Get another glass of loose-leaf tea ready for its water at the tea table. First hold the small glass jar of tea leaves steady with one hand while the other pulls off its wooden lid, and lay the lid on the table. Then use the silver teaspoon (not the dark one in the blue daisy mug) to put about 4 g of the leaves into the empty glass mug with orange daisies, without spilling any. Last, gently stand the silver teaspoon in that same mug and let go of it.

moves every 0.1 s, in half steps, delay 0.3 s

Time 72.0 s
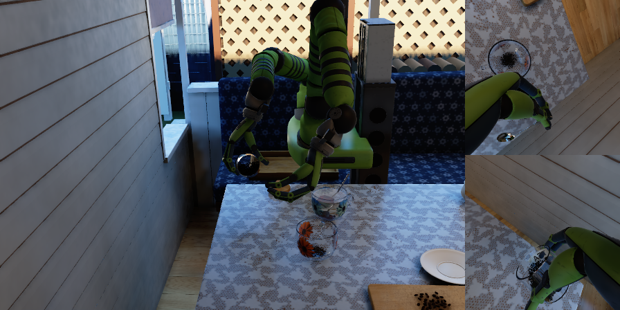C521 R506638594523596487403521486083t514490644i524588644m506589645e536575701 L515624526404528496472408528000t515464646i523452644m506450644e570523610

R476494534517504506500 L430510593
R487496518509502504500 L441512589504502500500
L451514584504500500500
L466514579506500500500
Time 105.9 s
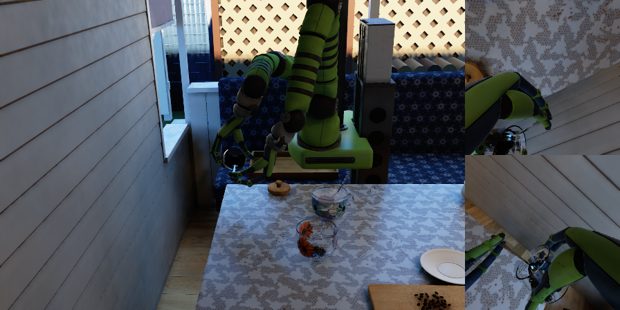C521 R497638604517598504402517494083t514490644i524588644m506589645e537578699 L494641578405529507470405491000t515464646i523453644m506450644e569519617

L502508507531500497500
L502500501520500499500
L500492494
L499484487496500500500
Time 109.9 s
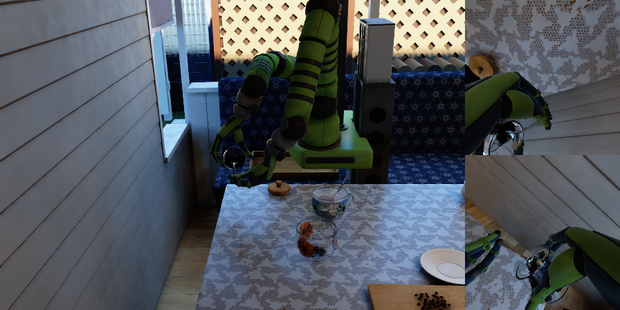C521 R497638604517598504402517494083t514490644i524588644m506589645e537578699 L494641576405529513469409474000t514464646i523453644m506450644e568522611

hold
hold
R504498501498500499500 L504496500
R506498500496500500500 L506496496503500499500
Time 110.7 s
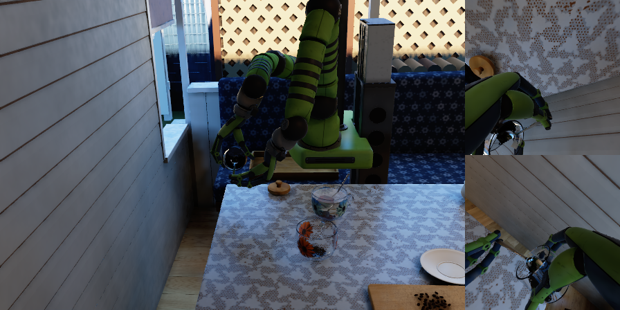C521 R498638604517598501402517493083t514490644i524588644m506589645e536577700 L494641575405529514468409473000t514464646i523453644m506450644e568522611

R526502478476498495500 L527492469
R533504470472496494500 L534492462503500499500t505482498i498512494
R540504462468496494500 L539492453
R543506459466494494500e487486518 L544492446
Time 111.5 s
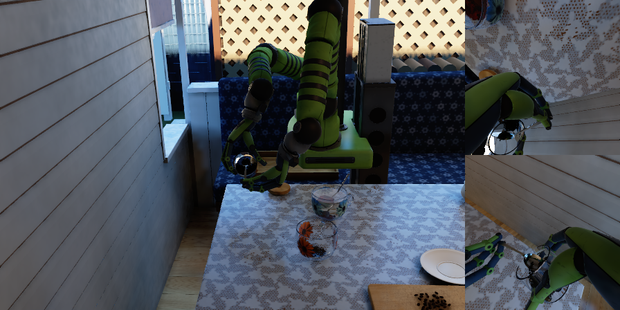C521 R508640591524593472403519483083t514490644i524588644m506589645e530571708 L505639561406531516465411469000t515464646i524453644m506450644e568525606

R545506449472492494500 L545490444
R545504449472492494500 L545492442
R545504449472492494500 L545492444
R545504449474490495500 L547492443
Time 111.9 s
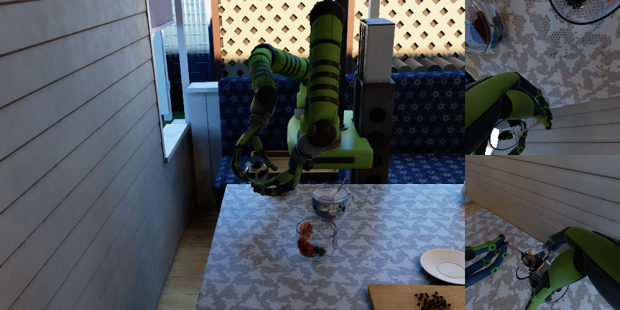C521 R516641581530585456405520474083t514490644i524588644m506589645e529572708 L513638551406531516465411469000t516464646i524453644m506450644e569528602

R543502448476490495500 L547490445
R544500446476490495500 L545490444
R542502445477490493500 L547490445
R542502445476490495500 L547492445
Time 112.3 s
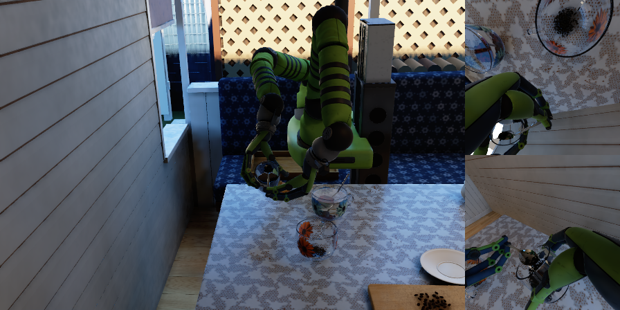C521 R524641570535576445408518466083t514490644i524588644m506589645e530576705 L521637540406531516465411469000t516464646i524453644m506450644e570532597

R544502446478490496500 L545492444
R544500446480490497500 L545492444
R545500444482490495500 L545492444
R543500444482490495500 L544490446e520538465
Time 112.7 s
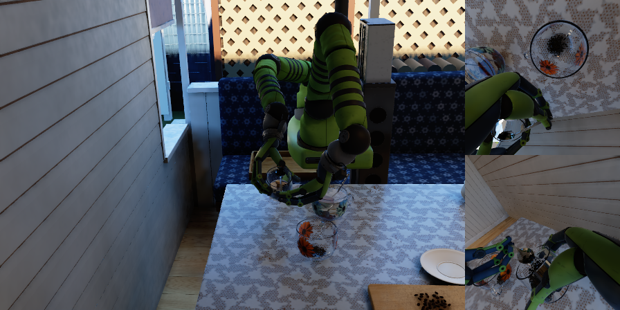C521 R532642559541567438411515457083t514490644i524588644m506589645e533582700 L529635530406531516465411469000t516464646i524453644m506450644e572537592

R542500445482490495500 L544490446
R541500447484490498500 L544492446
R534498455486492497500 L538494444
R525498467490494498500 L533498442
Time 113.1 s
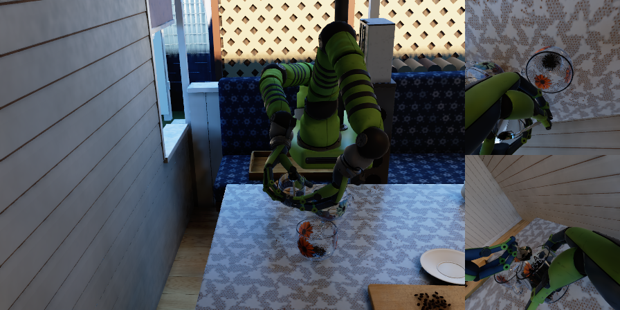C521 R540642548547559434414513450083t514490644i524588644m506589645e539592694 L536634519406531516465411469000t516464646i524453644m506450644e575543586

R515498482 L526502442497500501500
L521506439496500500500
R502498501498500499500 L516508440496500500500
R501496503 L515508439494500500500t503482498
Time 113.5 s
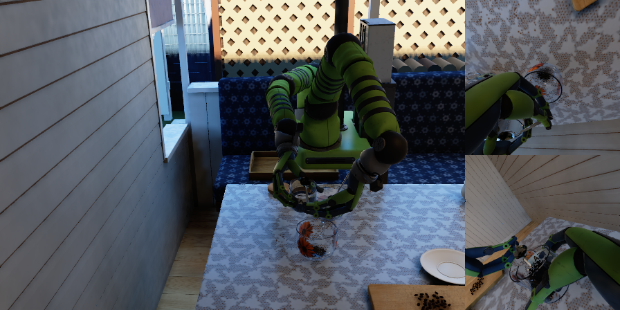C521 R545642541551554433417511445083t514490644i524588644m506589645e545600689 L543634508406531516465411470000t516464646i524453644m506450644e577551580

L514508441493498502500
L514506446489498502500
L512504457480498503500
L507500471469500503500
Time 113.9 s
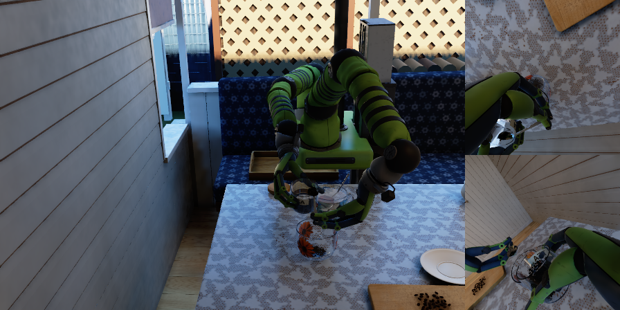C521 R545642541551553432417510445083t514490644i524588644m506589645e546601688 L545636497406532515465410473000t515464646i524453644m506450644e579561573

L504496484458500503500
L503496493450500502500
L501496498445498503500
L500496500445498503500
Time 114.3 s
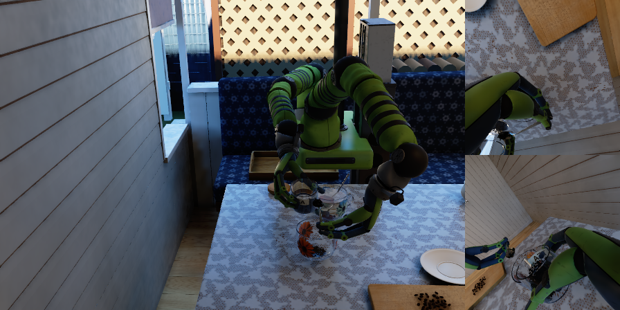C521 R545642540551553432417510445083t514490644i524588644m506589645e546601688 L547637490406532510467406488000t515464646i524453644m506450644e580561573

L500494504445500503500
L502490511444500502500
L503486520443500504500
L502484529443500504500
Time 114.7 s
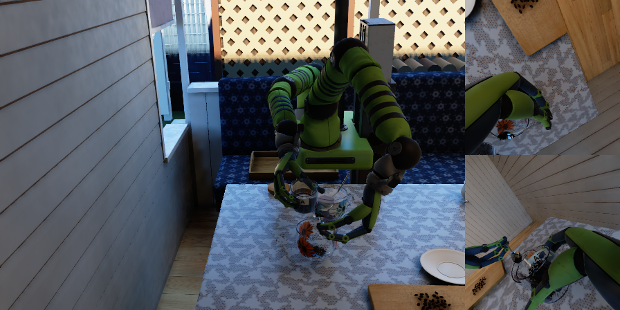C521 R545642541551553432417510445083t514490644i524588644m506589645e546601688 L546636489405531499470407521000t515464646i524453644m506450644e581549581

L502484533443500504500
L503482537441500503500
L503482544441500503500e505472526
L503480548438500504500e493480519
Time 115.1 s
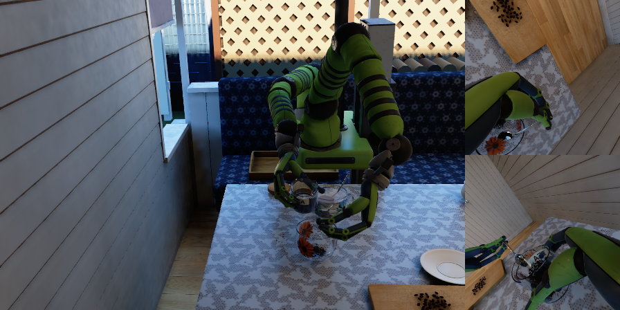C521 R545642541551553432417510445083t514490644i524588644m506589645e546601688 L547634492404525489472419552000t515464646i524453644m506450644e584540588

L505478549438500504500e490490509
L506480547441498503500e497498501
L505482536452498503500
L505488527465498502500
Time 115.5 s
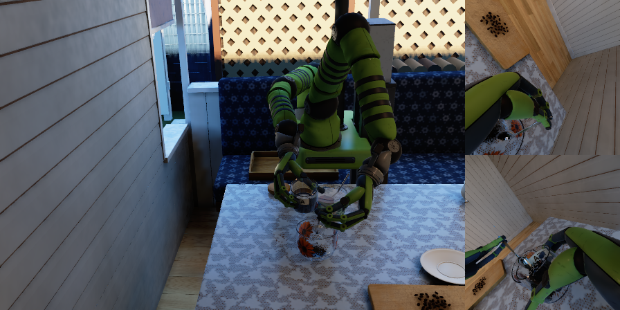C521 R545642541551553432417510445083t514490644i524588644m506589645e546601688 L547630500403517481474443578000t515464646i524453644m506450644e583536593

L503492516480500501500
hold
L501496503
hold
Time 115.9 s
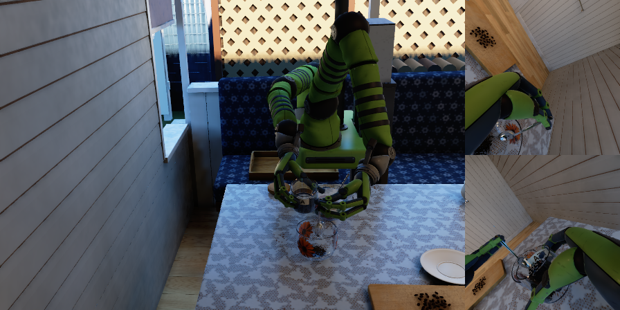C521 R545642541551553432417510445083t514490644i524588644m506589645e546601688 L548628505403511476474463589000t515464646i524453644m506450644e584536593

hold
hold
R493498508497502501500
R484500513495504502500
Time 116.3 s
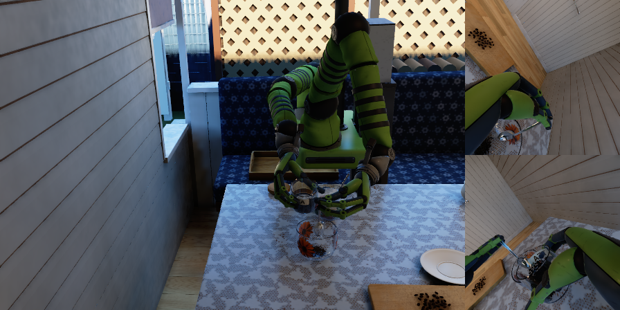C521 R545642541551553432417510445083t514490644i524588644m506589645e546601688 L548628505403510476474464590000t515464646i524453644m506450644e584536593

R469502518490506503500
R461504524489506502500e469478518
R456506526489508502500e466484521
R455508528489508502500e462494522 L500500500502500501500
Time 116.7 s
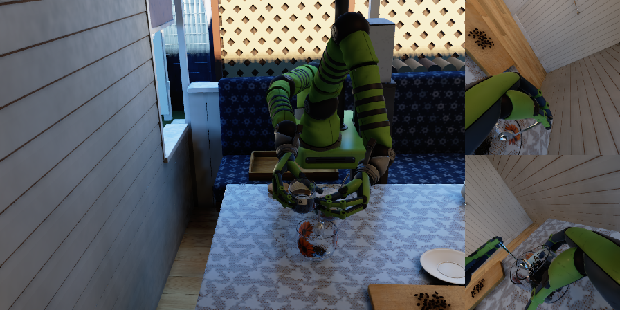C521 R543642542549552430416508447083t514490644i524588644m506589645e544598690 L548628505403510476474464590000t515464646i524453644m506450644e584536593

R458508527489508502500e457510524 L500502500
R458508527487508501500e450526530 L501504498504500500500
R456510526487508501500e447544531 L501506498506500500500
R444514530484510503500 L500514494513502501500
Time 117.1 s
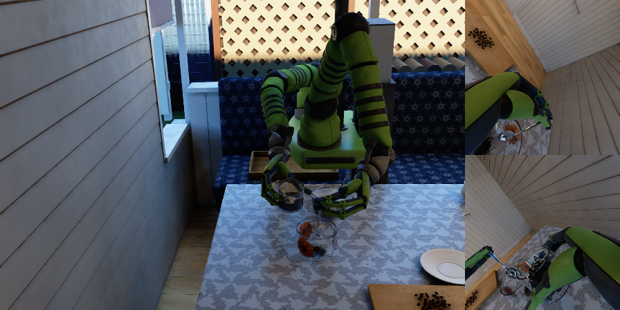C521 R534643546545547424413503451083t514490644i524588644m506589645e536597694 L548628505403510477474463589000t515464646i524453644m506450644e584536592

R431522536481510504500 L502524488517502500500
R424530537481512504500 L502534484524502498500
R426538536482510502500 L501540481528502500500
R434544533486508503500 L501540481528502500500
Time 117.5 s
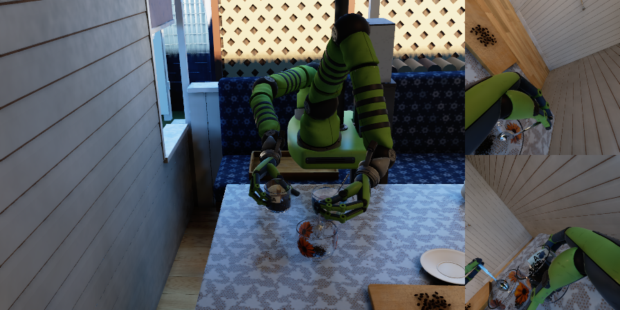C521 R524646550540541418410498456083t514490644i524588644m506589645e525607702 L548631503403512478475457587000t515464646i524453644m506450644e584537591

R439548530489508502500e483572528 L501538481526502499500
R453548523491506501500e495556519 L501532485522502498500
R468548518493504502500e502542507 L500526489518500498500
R483544511e508530497 L500522496511500500500
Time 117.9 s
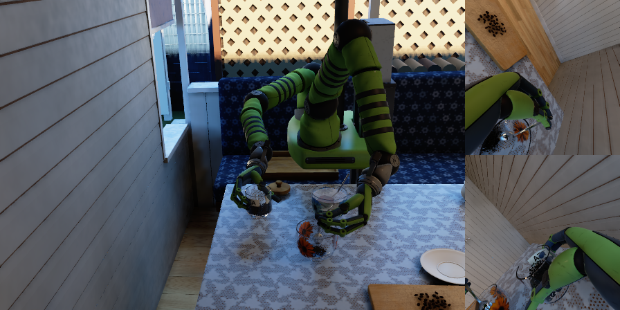C521 R511654556534533412408492462083t514490644i524588644m506589645e519622709 L548639500403515482476443579000t515464646i524453644m506450644e585541587

R493538506e511518493 L498516499506500500500
R499526502e512510492 L500514500504500500500
R501516503e508504490 L500512500504500500500
R502510501e508500490 L502510501504500500500
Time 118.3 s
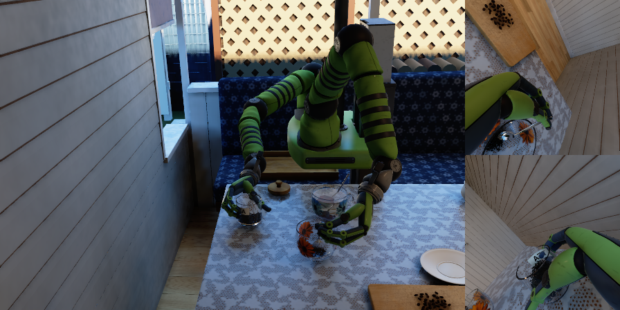C521 R506662558532531411407491463083t514490644i524588644m506589645e519628710 L547643498403517484476436574000t515464646i524453644m506450644e585544585

R501504503e505496493 L501508503
Re504496491 L501506503
hold
hold
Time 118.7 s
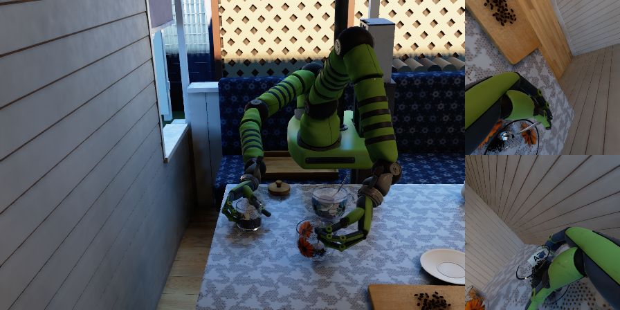C521 R507665558532531411407491463083t514490644i524588644m506589645e520629709 L547646498403518484476435572000t515464646i524453644m506450644e585545584

hold
hold
hold
hold
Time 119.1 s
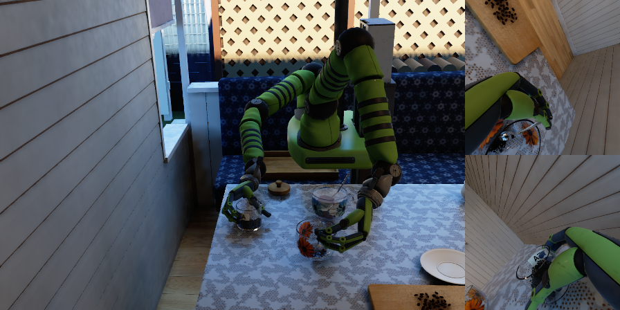C521 R506665558532531411407491463083t514490644i524588644m506589645e520628709 L547646498403518484476435572000t515464646i524453644m506450644e585545584

hold
hold
hold
hold
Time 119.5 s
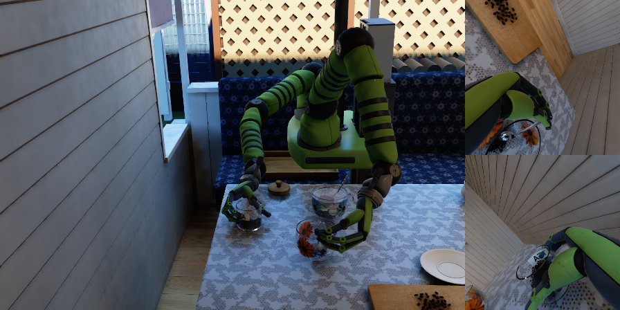C521 R506665558532531411407491463083t514490644i524588644m506589645e520628709 L547646498403518484476435572000t515464646i524453644m506450644e585545584

hold
hold
hold
hold
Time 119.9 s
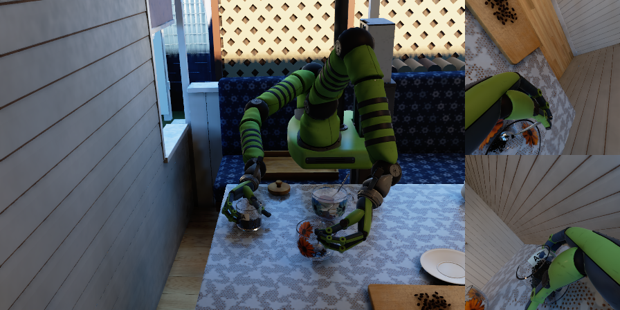C521 R506665558532531411407491463083t514490644i524588644m506589645e520628709 L547646498403518484476435572000t515464646i524453644m506450644e585545584

hold
hold
hold
hold
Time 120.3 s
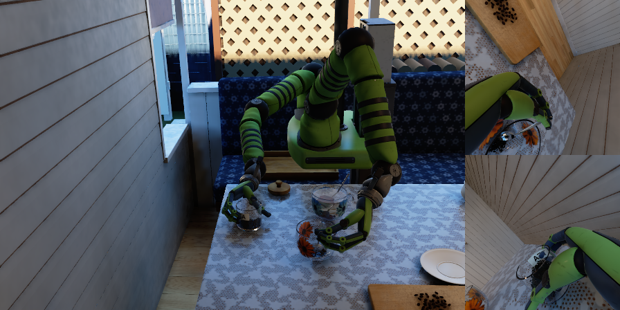C521 R506665558532531411407491463083t514490644i524588644m506589645e520628709 L547646498403518484476435572000t515464646i524453644m506450644e585545584

hold
hold
hold
hold
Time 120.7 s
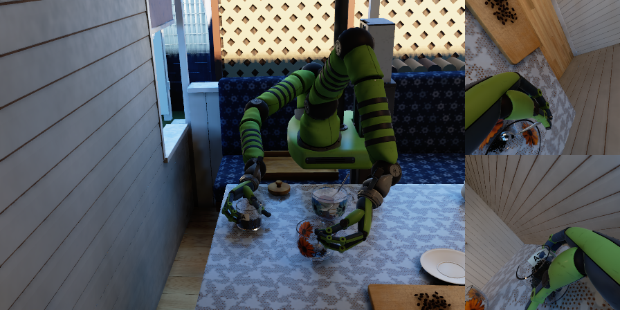C521 R506665558532531411407491463083t514490644i524588644m506589645e520628709 L547646498403518484476435572000t515464646i524453644m506450644e585545584

hold
hold
hold
hold
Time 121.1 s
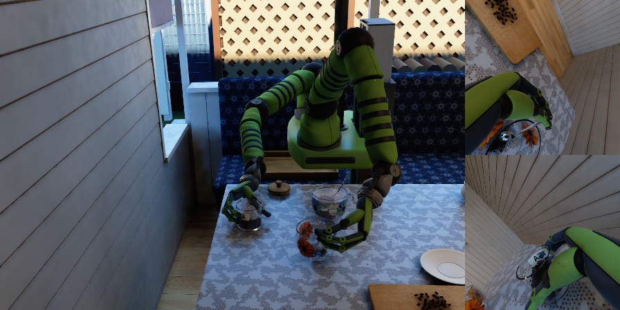C521 R506665558532531411407491463083t514490644i524588644m506589645e520628709 L547646498403518484476435572000t515464646i524453644m506450644e585545584

hold
hold
hold
hold
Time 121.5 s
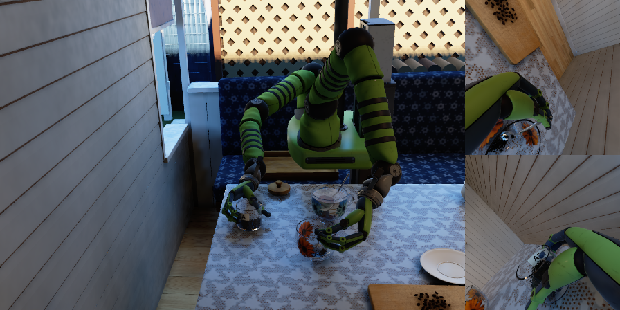C521 R506665558532531411407491463083t514490644i524588644m506589645e520628709 L547646498403518484476435572000t515464646i524453644m506450644e585545584

hold
hold
hold
hold
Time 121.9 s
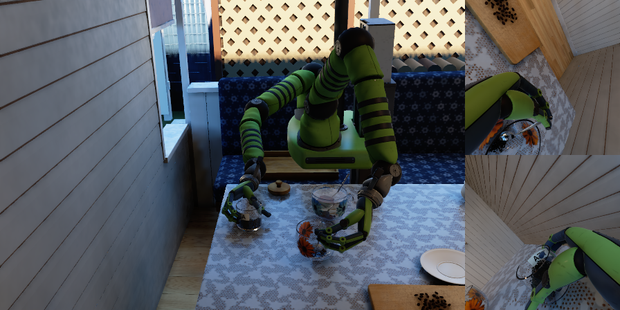C521 R506665558532531411407491463083t514490644i524588644m506589645e520628709 L547646498403518484476435572000t515464646i524453644m506450644e585545584

hold
hold
Lt504482498i496513494
hold
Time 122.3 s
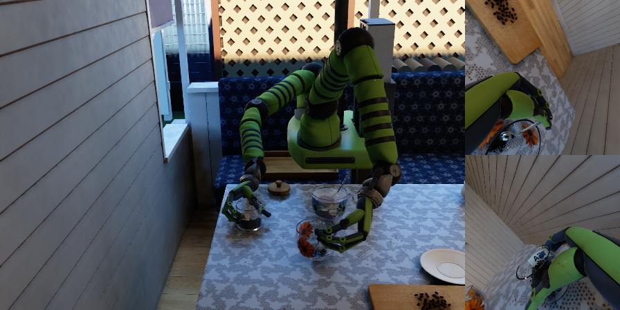C521 R506665558532531411407491463083t514490644i524588644m506589645e520628709 L547646498403518484476435572000t515464646i524453644m506450644e585545584

hold
hold
hold
hold
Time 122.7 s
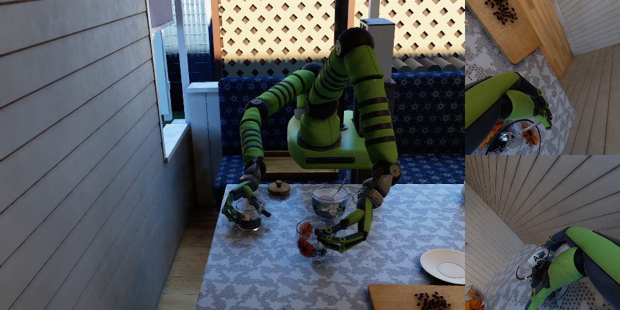C521 R506665558532531411407491463083t514490644i524588644m506589645e520628709 L547646498403518484476435572000t515464646i523453644m506450644e585545584

hold
hold
hold
hold
